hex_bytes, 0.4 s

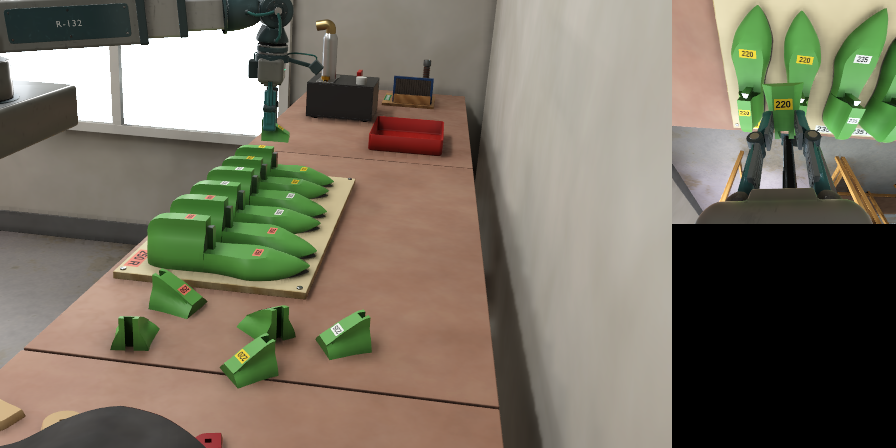R -120 337 1566, 0 100 -1, -1 -1 -100, 26. Camera 493, 2 33 94, 100 -5 0

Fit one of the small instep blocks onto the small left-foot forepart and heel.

8915C89047F6811919FFF
